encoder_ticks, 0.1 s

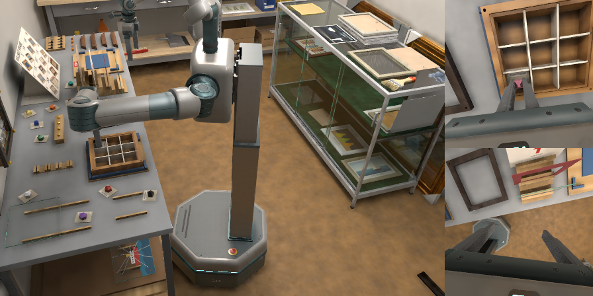R joints -22 134 23 119 124 -67 39, 482 -362 254, 0 0 -100, 0 -100 0, 128. L joints 100 33 -112 112 91 -71 -82, 551 142 41, 0 0 -100, -35 94 0, 19. Torso joints 723. Base. Camera -65 1553 1190, 3 -78 -63, -100 -5 2
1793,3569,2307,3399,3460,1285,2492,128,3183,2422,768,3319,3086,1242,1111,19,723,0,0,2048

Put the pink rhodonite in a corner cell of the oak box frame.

1793,3569,2307,3399,3460,1285,2492,128,3175,2420,766,3317,3078,1246,1114,0,723,0,0,2048
